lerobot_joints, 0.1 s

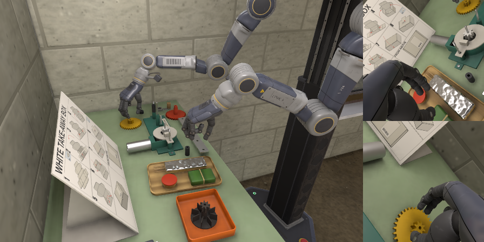R joints 40 33 -18 60 35 -63 -45, 572 -389 66, 0 0 -100, 97 25 0, 38, tips 15 20 124, 24 73 125, 6 73 125, -10 40 66, -21 39 60. L joints -40 16 21 100 5 -80 -17, 465 6 153, 0 0 -100, -81 58 0, 28, tips 15 -26 125, 24 -69 126, 6 -69 125, -10 -40 66, -21 -39 60. Torso joints 688. Base. Camera 821 571 601, -39 -76 -51, -89 45 1
{"right_j1.pos": 39.9, "right_j2.pos": 33.2, "right_j3.pos": -18.0, "right_j4.pos": 59.7, "right_j5.pos": 34.8, "right_j6.pos": -63.4, "right_j7.pos": -44.8, "right_grip.pos": 39, "right_thumb_x.pos": 15.0, "right_thumb_y.pos": 20.4, "right_thumb_z.pos": 124.4, "right_index_x.pos": 23.8, "right_index_y.pos": 72.9, "right_index_z.pos": 125.4, "right_middle_x.pos": 6.2, "right_middle_y.pos": 73.0, "right_middle_z.pos": 125.4, "right_ring_x.pos": -9.8, "right_ring_y.pos": 40.4, "right_ring_z.pos": 65.9, "right_little_x.pos": -21.1, "right_little_y.pos": 38.7, "right_little_z.pos": 59.7, "left_j1.pos": -39.9, "left_j2.pos": 16.4, "left_j3.pos": 20.7, "left_j4.pos": 99.7, "left_j5.pos": 4.9, "left_j6.pos": -79.6, "left_j7.pos": -16.8, "left_grip.pos": 29, "left_thumb_x.pos": 15.1, "left_thumb_y.pos": -25.9, "left_thumb_z.pos": 124.6, "left_index_x.pos": 23.6, "left_index_y.pos": -68.6, "left_index_z.pos": 125.8, "left_middle_x.pos": 6.4, "left_middle_y.pos": -68.6, "left_middle_z.pos": 125.3, "left_ring_x.pos": -9.6, "left_ring_y.pos": -40.4, "left_ring_z.pos": 65.7, "left_little_x.pos": -21.4, "left_little_y.pos": -39.1, "left_little_z.pos": 59.5, "t1.pos": 688.5, "forward.pos": 0.0, "left.pos": 0.0, "turn_left.pos": 0.0}

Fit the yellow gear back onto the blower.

{"right_j1.pos": 40.0, "right_j2.pos": 36.6, "right_j3.pos": -17.1, "right_j4.pos": 51.1, "right_j5.pos": 37.7, "right_j6.pos": -60.2, "right_j7.pos": -50.1, "right_grip.pos": 39, "right_thumb_x.pos": 15.1, "right_thumb_y.pos": 20.3, "right_thumb_z.pos": 124.3, "right_index_x.pos": 24.1, "right_index_y.pos": 73.7, "right_index_z.pos": 125.2, "right_middle_x.pos": 6.7, "right_middle_y.pos": 73.0, "right_middle_z.pos": 125.4, "right_ring_x.pos": -9.9, "right_ring_y.pos": 40.3, "right_ring_z.pos": 65.9, "right_little_x.pos": -20.8, "right_little_y.pos": 38.7, "right_little_z.pos": 59.8, "left_j1.pos": -39.9, "left_j2.pos": 16.4, "left_j3.pos": 20.7, "left_j4.pos": 99.8, "left_j5.pos": 5.0, "left_j6.pos": -79.7, "left_j7.pos": -16.8, "left_grip.pos": 29, "left_thumb_x.pos": 15.2, "left_thumb_y.pos": -25.6, "left_thumb_z.pos": 124.7, "left_index_x.pos": 23.6, "left_index_y.pos": -68.6, "left_index_z.pos": 125.8, "left_middle_x.pos": 6.5, "left_middle_y.pos": -68.8, "left_middle_z.pos": 125.4, "left_ring_x.pos": -9.6, "left_ring_y.pos": -40.4, "left_ring_z.pos": 65.8, "left_little_x.pos": -20.4, "left_little_y.pos": -39.1, "left_little_z.pos": 58.9, "t1.pos": 688.5, "forward.pos": -0.2, "left.pos": 0.1, "turn_left.pos": 0.0}
